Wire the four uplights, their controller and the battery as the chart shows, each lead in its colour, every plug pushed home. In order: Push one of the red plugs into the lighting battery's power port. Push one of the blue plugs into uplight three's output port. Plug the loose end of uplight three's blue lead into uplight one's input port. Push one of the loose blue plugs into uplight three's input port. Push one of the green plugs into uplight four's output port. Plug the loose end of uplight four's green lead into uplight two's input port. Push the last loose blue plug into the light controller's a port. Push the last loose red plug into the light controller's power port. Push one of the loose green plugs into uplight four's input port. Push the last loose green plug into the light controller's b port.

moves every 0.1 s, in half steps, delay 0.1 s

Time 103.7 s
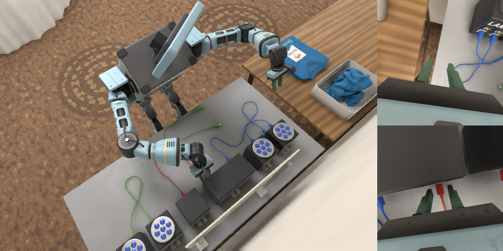C562 R510793333521594472420500440036e421737356 L616767455520594473421500439036e578739537

R494446534500486500500
R495442557500474500500
R504452578500466500500e487470499
R513466591502462501500
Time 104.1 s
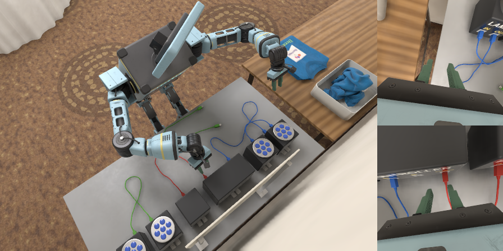C562 R509782343525594475429500430036e418733356 L616767455520594473421499439036e578739537

R520478598502462501500
R523488598502462501500
R525494596500462500500
R527498596500460500500e529498509
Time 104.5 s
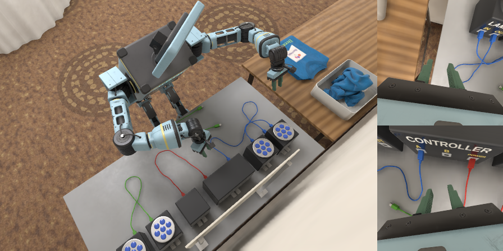C562 R513778364530594483453500412036e420729357 L616767455520594473421499439036e578739537

R530502596503462500500e535498512
R530506596503462500500e542500516
R532510594500462500500
R532512594500462500500
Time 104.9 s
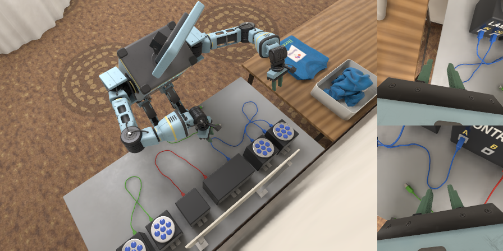C562 R520778385534594493481500402036e428729359 L616767455520594473421499439036e578739537

R530520593500462500500
R531524592500462500500
R529532582500462500500e548520527
R526540568501464498500e537522522
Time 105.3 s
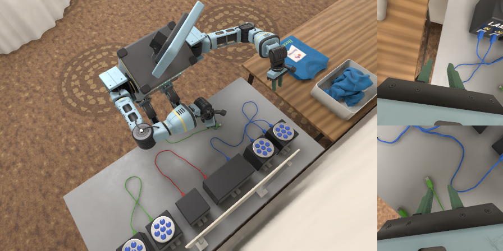C562 R527783406534594503510500401036e440732365 L616767455520594473421500439036e578739537

R516540543503474500500
R507532519500486500500
R501520508500494500500
R500506503
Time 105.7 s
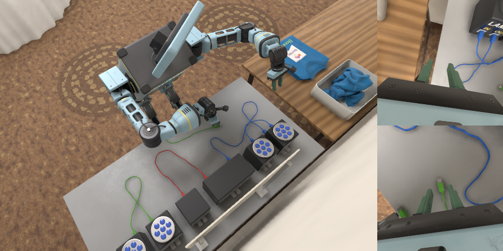C562 R530791414533594509527500404036e446737368 L616767455520594473421500439036e578739537

hold
hold
R498518499
R500536497
R498546499500498500500
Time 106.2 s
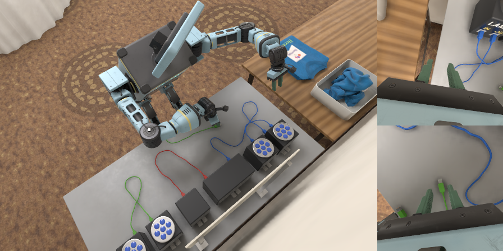C562 R530793414533594509527500404036e446739368 L616767455520594473421499439036e578739537

R500546500
R500538500
R500526500
hold
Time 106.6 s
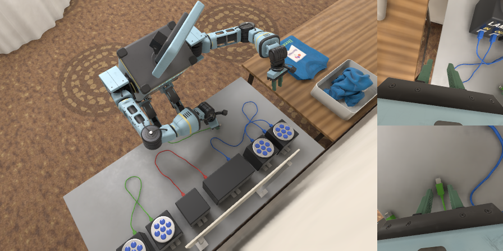C562 R530802414533594510528500404036e446744368 L616767455520594473421500439036e578739537

hold
R500500500
hold
R500500500500500500464
hold
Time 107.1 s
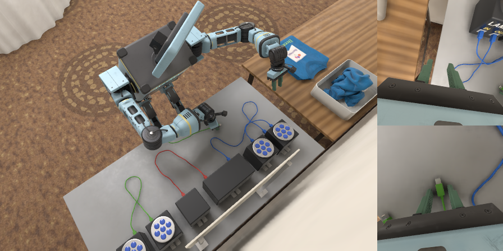C562 R529804414533594510528500404036e446745368 L616767455520594473421499439036e578739537

hold
hold
hold
hold
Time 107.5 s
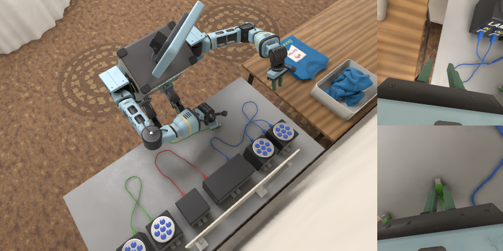C562 R529804414533594510528500404015e446745368 L616767455520594473421499439036e578739537

R500496497
R495480493500502500500e494482495
R489462485500506500500e488470489
R472454468500514500500e470470479
R457452449500520500500e450470469
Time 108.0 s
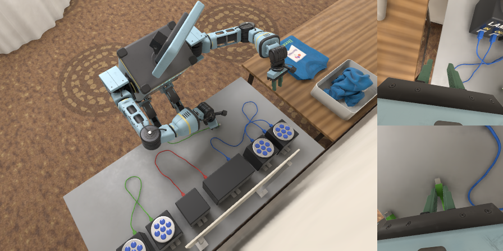C562 R528799412533594509526500403015e444742367 L616767455520594473421499439036e578739537

R448456435500522500500e435472464
R442468430502524501500e425478464
R439474427500524500500
R438478425500522500500
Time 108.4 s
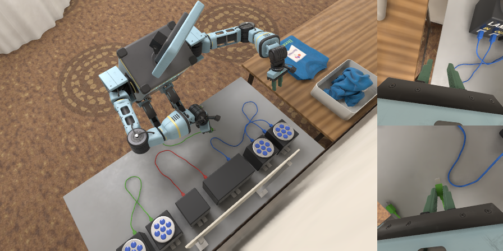C562 R517790399535594503509500400015e431736360 L616767455520594473421499439036e578739537

R438484425500522500500
R437488423500524500500
R437490423500524500500e421492487
R438490422500524500500e419492490
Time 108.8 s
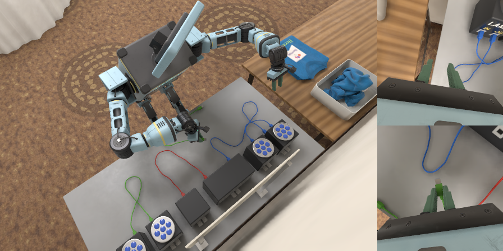C562 R503786382535594497491500400015e412735354 L616767455520594473421499439036e578739537

R438494422500522500500e425498495
R437498423499522502500e429500499
R438496425500524500500e431498503
R437498423500524500500
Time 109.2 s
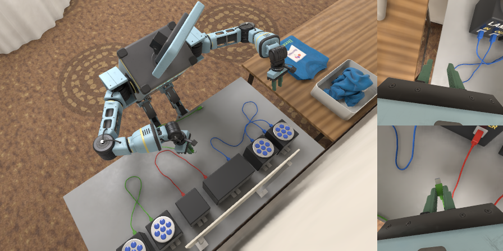C562 R489785365534593491474500404015e395734353 L616767455520594473421499439036e578739537

R437502420500524500500
R438504422500524500500
R440504420499524502500
R440504420499522502500
